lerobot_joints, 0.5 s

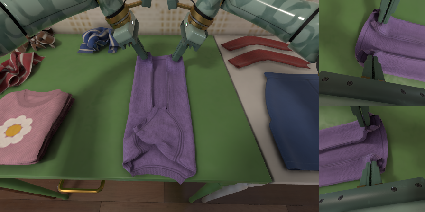R joints 111 19 -83 62 -105 93 -76, 689 -56 858, 5 40 -91, 100 -1 6, 2. L joints 115 18 -90 60 -97 89 -77, 694 55 860, 6 -41 -91, -100 -1 -6, 2. Torso joints 131. Base. Head 0 52. Camera 245 0 1152, 61 0 -79, 0 -100 0
{"right_j1.pos": 111.2, "right_j2.pos": 18.5, "right_j3.pos": -83.2, "right_j4.pos": 61.6, "right_j5.pos": -105.2, "right_j6.pos": 93.5, "right_j7.pos": -76.1, "right_grip.pos": 2, "left_j1.pos": 114.6, "left_j2.pos": 18.0, "left_j3.pos": -89.6, "left_j4.pos": 59.6, "left_j5.pos": -97.2, "left_j6.pos": 89.2, "left_j7.pos": -76.5, "left_grip.pos": 2, "t1.pos": 131.1, "forward.pos": 0.0, "left.pos": 0.0, "turn_left.pos": 0.0, "pan.pos": 0.1, "tilt.pos": 52.1}

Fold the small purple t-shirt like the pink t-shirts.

{"right_j1.pos": 113.4, "right_j2.pos": 25.0, "right_j3.pos": -81.7, "right_j4.pos": 77.1, "right_j5.pos": -107.2, "right_j6.pos": 92.8, "right_j7.pos": -65.8, "right_grip.pos": 3, "left_j1.pos": 117.5, "left_j2.pos": 25.1, "left_j3.pos": -88.3, "left_j4.pos": 76.1, "left_j5.pos": -99.5, "left_j6.pos": 87.2, "left_j7.pos": -65.2, "left_grip.pos": 1, "t1.pos": 131.1, "forward.pos": 0.0, "left.pos": 0.0, "turn_left.pos": 0.0, "pan.pos": 0.1, "tilt.pos": 52.1}
